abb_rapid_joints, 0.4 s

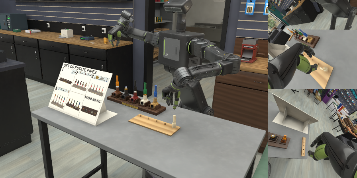R joints 110 73 -70 128 -92 96 -126, 382 -276 353, 0 0 -100, 100 0 0, 6, tips 15 32 124, 15 62 125, 7 44 74, -10 40 66, -21 39 59. L joints 77 71 -82 84 124 -88 -95, 408 370 126, -1 -1 -100, 26 97 -1, 33, tips 15 -23 124, 24 -71 125, 6 -71 125, -10 -40 66, -21 -39 60. Torso joints 472. Base. Camera 1250 1250 642, -53 -78 -34, -83 56 1
T_ROB_R: MoveAbsJ [109.5,72.5,-70.1,127.9,-92.1,95.9,-125.7], vmax, fine, tool0;
T_ROB_R: g_MoveTo 6.0;
T_ROB_R: Set_thumb [15.4,32.0,124.1];
T_ROB_R: Set_index [15.3,62.3,125.3];
T_ROB_R: Set_middle [6.6,43.7,74.2];
T_ROB_R: Set_ring [-9.6,39.8,66.1];
T_ROB_R: Set_little [-21.2,39.3,59.3];
T_ROB_L: MoveAbsJ [77.3,70.9,-82.2,83.6,124.1,-87.9,-94.6], vmax, fine, tool0;
T_ROB_L: g_MoveTo 32.9;
T_ROB_L: Set_thumb [14.8,-23.2,123.8];
T_ROB_L: Set_index [23.8,-71.0,125.1];
T_ROB_L: Set_middle [6.3,-71.0,124.9];
T_ROB_L: Set_ring [-9.7,-40.2,65.9];
T_ROB_L: Set_little [-21.1,-39.1,59.5];
Set_torso [471.7];
Set_base [0.0,0.0,0.0];

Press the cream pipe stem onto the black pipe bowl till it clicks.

T_ROB_R: g_MoveTo 5.7;
T_ROB_R: Set_thumb [15.4,31.5,124.0];
T_ROB_R: Set_index [15.3,62.5,125.5];
T_ROB_R: Set_middle [6.5,43.8,74.4];
T_ROB_R: Set_ring [-9.7,39.7,66.0];
T_ROB_R: Set_little [-21.4,39.7,58.9];
T_ROB_L: MoveAbsJ [70.3,70.0,-82.9,76.2,123.4,-82.0,-100.8], vmax, fine, tool0;
T_ROB_L: Set_thumb [14.9,-23.0,123.8];
T_ROB_L: Set_ring [-9.7,-40.2,65.5];
T_ROB_L: Set_little [-20.9,-39.0,59.5];
Set_base [0.0,-0.2,0.0];
